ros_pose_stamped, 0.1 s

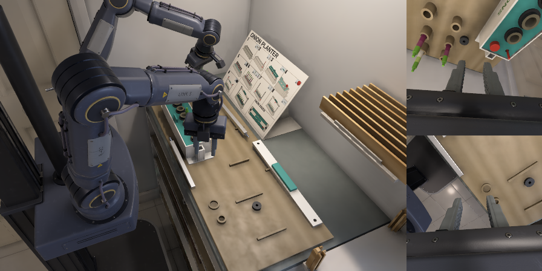R 382 -179 213, -1 0 -100, 86 -51 0, 38. L 510 251 195, -16 37 -91, -92 -39 1, 28. Base. Camera 144 -745 854, 28 67 -69, 93 -38 0
right_pose: {position: {x: 0.3816, y: -0.1791, z: 0.2133}, orientation: {x: -0.870, y: -0.493, z: 0.003, w: 0.001}}
right_gripper: {position: 0.0380}
left_pose: {position: {x: 0.5100, y: 0.2510, z: 0.1945}, orientation: {x: -0.814, y: 0.543, z: 0.174, w: 0.112}}
left_gripper: {position: 0.0277}
base: {forward: 0.0000, left: 0.0000, turn_left: 0.000}

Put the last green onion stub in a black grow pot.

left_pose: {position: {x: 0.5373, y: 0.2994, z: 0.1915}, orientation: {x: -0.804, y: 0.557, z: 0.173, w: 0.116}}
base: {forward: 0.0002, left: 0.0002, turn_left: 0.000}
